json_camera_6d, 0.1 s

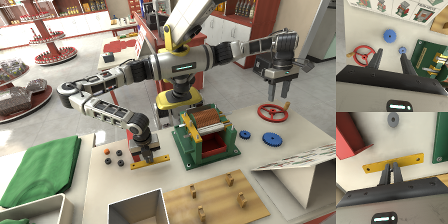R -80 201 700, 11 77 63, 97 -22 10, 9. L 453 -64 678, 16 87 46, -96 24 -13, 50. Base. Camera 661, -11 -77 -63
{"right": {"position": [-0.080, 0.201, 0.700], "rotation": [-0.222, -0.601, 0.768, 0.969, -0.224, 0.104], "gripper": 0.009}, "left": {"position": [0.453, -0.064, 0.678], "rotation": [0.221, 0.424, -0.878, -0.962, 0.241, -0.126], "gripper": 0.050}, "base": [0.000, 0.000, 0.000]}

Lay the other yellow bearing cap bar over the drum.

{"right": {"position": [-0.065, 0.156, 0.673], "rotation": [-0.130, -0.620, 0.774, 0.985, -0.168, 0.031], "gripper": 0.000}, "left": {"position": [0.453, -0.064, 0.678], "rotation": [0.221, 0.424, -0.878, -0.963, 0.240, -0.127], "gripper": 0.050}, "base": [0.000, 0.000, 0.000]}
